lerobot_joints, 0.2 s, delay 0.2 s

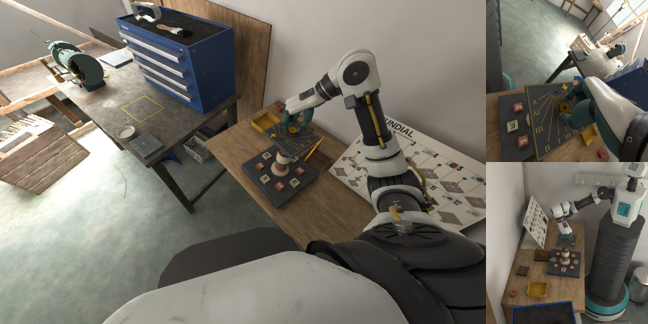R joints 28 47 120 88 -104 -27, 413 -280 283, -2 -2 -100, 35 94 -2, 12, tips 13 27 125, 18 64 125, 6 45 69, -10 42 62, -21 40 56. Torso joints 437. Base. Camera 62 -23 679, 55 -14 -82, -25 -97 0
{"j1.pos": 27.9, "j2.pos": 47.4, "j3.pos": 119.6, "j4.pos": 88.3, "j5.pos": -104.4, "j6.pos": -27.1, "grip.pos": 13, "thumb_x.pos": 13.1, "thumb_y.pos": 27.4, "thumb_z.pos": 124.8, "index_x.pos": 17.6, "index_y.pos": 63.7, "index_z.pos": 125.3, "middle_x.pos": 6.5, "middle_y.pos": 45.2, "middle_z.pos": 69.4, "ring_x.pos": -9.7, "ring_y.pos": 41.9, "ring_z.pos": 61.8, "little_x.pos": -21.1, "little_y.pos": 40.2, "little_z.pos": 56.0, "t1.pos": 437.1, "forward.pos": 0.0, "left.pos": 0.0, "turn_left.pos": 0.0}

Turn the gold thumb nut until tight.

{"j1.pos": 27.9, "j2.pos": 47.4, "j3.pos": 119.7, "j4.pos": 88.2, "j5.pos": -104.4, "j6.pos": -27.0, "grip.pos": 18, "thumb_x.pos": 15.0, "thumb_y.pos": 23.7, "thumb_z.pos": 124.1, "index_x.pos": 15.4, "index_y.pos": 69.3, "index_z.pos": 125.2, "middle_x.pos": 6.5, "middle_y.pos": 45.1, "middle_z.pos": 68.5, "ring_x.pos": -9.8, "ring_y.pos": 41.8, "ring_z.pos": 61.5, "little_x.pos": -20.8, "little_y.pos": 40.2, "little_z.pos": 56.0, "t1.pos": 437.1, "forward.pos": 0.0, "left.pos": 0.0, "turn_left.pos": 0.0}
